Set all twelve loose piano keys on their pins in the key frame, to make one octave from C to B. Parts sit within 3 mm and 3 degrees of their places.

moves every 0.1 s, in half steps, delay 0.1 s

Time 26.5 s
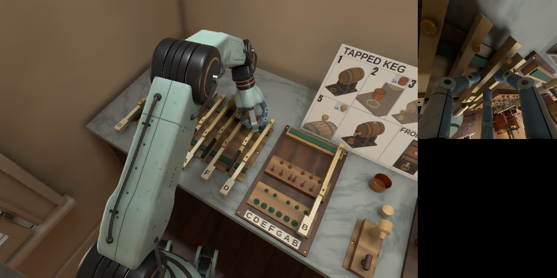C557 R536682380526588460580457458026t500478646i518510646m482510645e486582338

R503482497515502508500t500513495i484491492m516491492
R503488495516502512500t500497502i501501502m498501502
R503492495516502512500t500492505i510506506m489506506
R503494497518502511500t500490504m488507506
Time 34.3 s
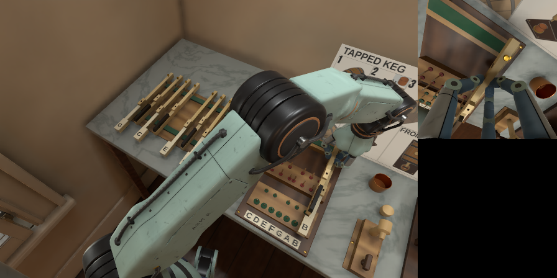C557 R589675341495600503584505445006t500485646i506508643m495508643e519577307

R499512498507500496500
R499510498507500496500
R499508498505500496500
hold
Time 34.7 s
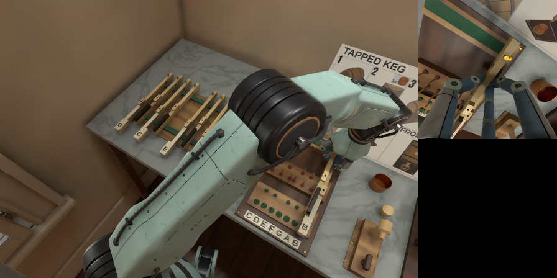C557 R589677341499600508584505446006t500485646i506508643m495508643e518575306

hold
R500500500
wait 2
Rt500511495i492493494m508493494
Rt500499500i499500500m501500500
Rt500498500i502501500m498501500
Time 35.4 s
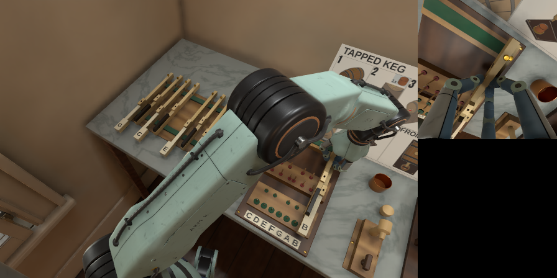C557 R589678341499600508584505446008t500485647i506508643m494508644e518575306

Rt500496500i504502500m497502500
Rt500493500i508503501m492503501
Rt500493499i510503502m490503502
Rt500495499i509502502m490502502
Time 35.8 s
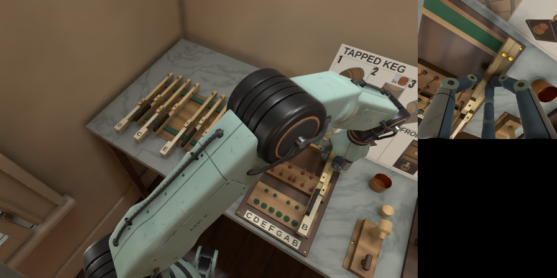C557 R589677341499600508584505446021t500478647i513511644m488511644e518575306

Rt500499500i507501502m492501502
Rm492501502
Rm492501502
Rm492502503
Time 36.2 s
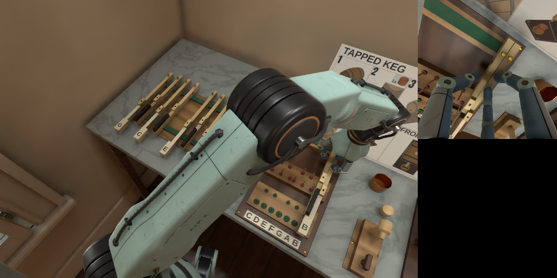C557 R589677341499600508584505446029t500477647i519512646m482511645e518575306

Rm492502503
Ri501500500
Rm492503503
hold
R500498500t500503499i497498499m500500501
R498484501t500507498i492495497m507497498
R486472509t500511496i487492494m514493494
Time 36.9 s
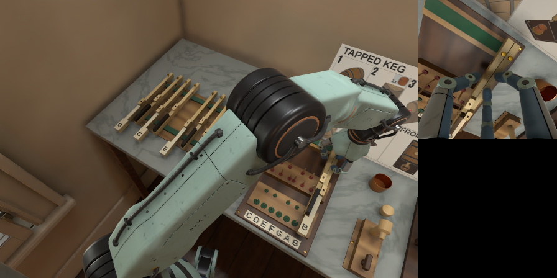C557 R589676341499600508584505446029t500478646i519511646m479511647e518574305

R463466522t500511496i487492494m515492493
R438474538498500501500t500496502i505503503m496502502
R421488549t500492503
R414498554496500499500
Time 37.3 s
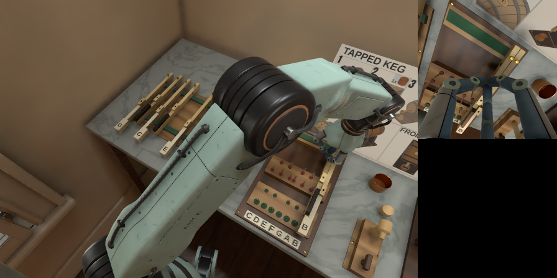C557 R580671347499600507584505446011t500485645i511506643m489506643e509568308

R412502552
R412502552498500501500
R412502554498500501500
R414502554496500501500
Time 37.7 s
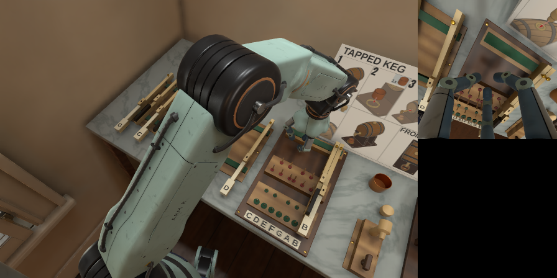C557 R563671357500600505584503445026t500479646i518511647m482510647e501564311

R412502554496500501500
R414500554
R412502552498500501500
R412502554496500499500
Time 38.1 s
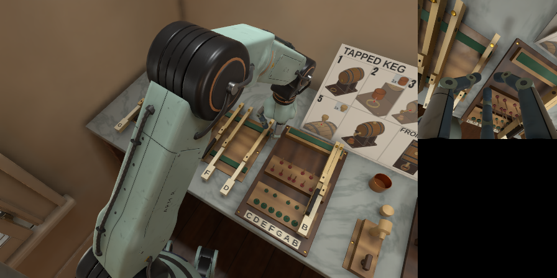C557 R542671371500600503584502445027t500479646i518511647m482510647e490562316

R414502554
R414504554498500501500
R412510552
R419516550
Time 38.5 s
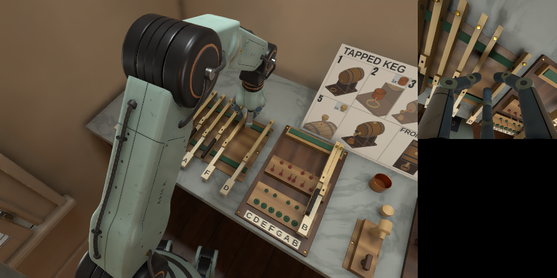C557 R525672381500600501584500445027t500479646i518511647m482510647e484562320

R428522545
R442522537500500500500
R459516523
R479508513
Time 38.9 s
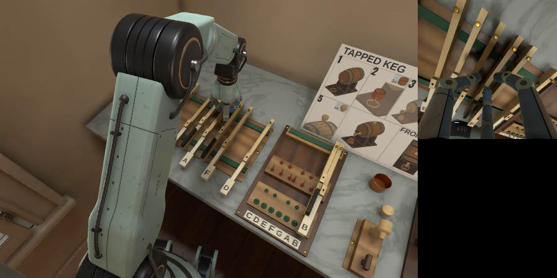C557 R508677392501600500584499445027t500479646i518511647m482510647e478565326

R491504505501500502500
hold
hold
hold
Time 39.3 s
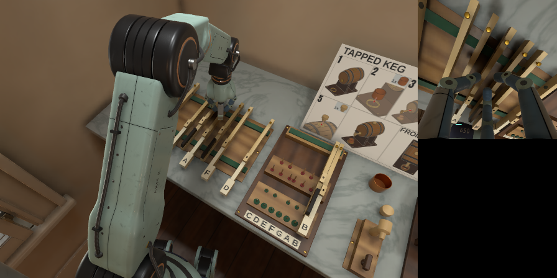C557 R506677393500600500584500445027t500479646i518511647m482510647e478565326

hold
R500510500
R500520500
R501532502
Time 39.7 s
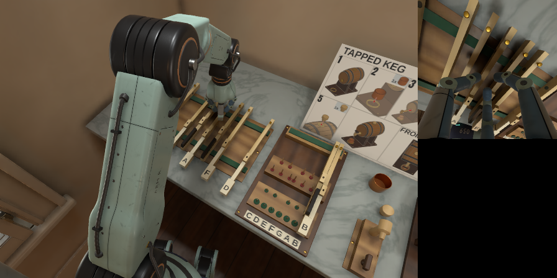C557 R506679393500600500584500445027t500479646i518511647m482510647e478566327

R500538500
R500532500
R500522500
R500512500
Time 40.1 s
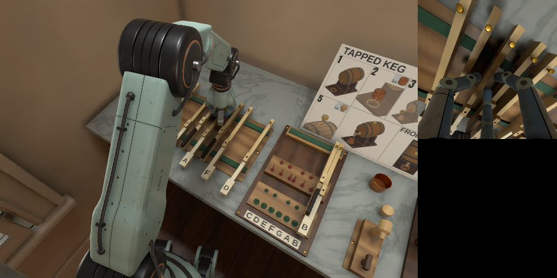C557 R506686393500600500584500445027t500479646i518511647m482510647e479569330

hold
hold
Rt500505500i495497500m504498500
hold
Rt500505500m505498500
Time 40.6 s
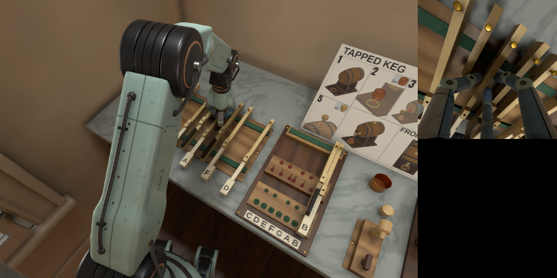C557 R506687393500600500584500445021t500482647i516509647m484509647e479570330

Rt500505500i495497500m505497500
Rt500500499m505497500
Rt500506497i493495496m506496496
Rt500515492i482489488m516490489
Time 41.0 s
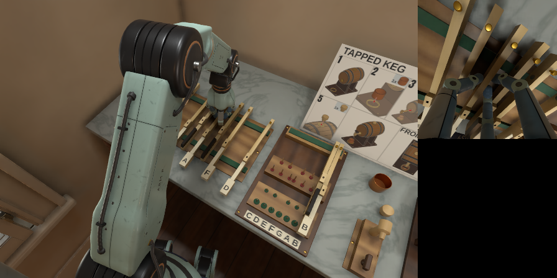C557 R506687393500600500584500445015t500482647i512508647m488508647e479570330

Rt500524487i475484480m524485481
Rt500525485i478484481m521485482
Rt500525485i482483484m518484485
R500498500i479484481m521485482
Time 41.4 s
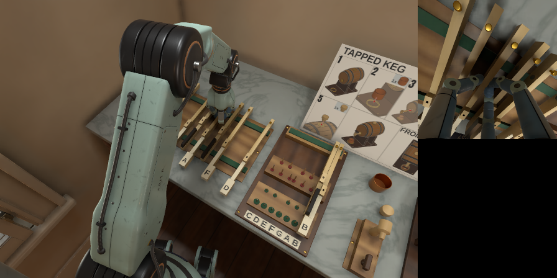C557 R506687393500600500584500445006t500485646i505507643m494507643e479570330

R500490500t500524486
R500478500
R500462500
R499452498
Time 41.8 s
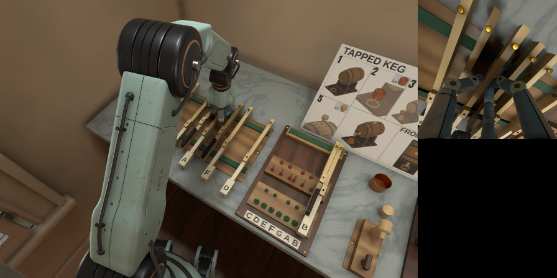C557 R506683393500600500584500445006t500485646i505507643m494507643e479569329

R500458500
R500470500
R500486500
hold
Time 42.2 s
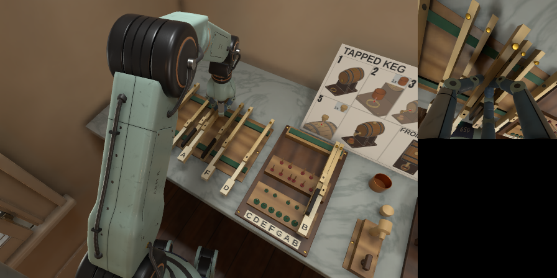C557 R506675393500600500584500445006t500485646i505507643m494507643e478565326

hold
R502484499
R509470495
R533466477
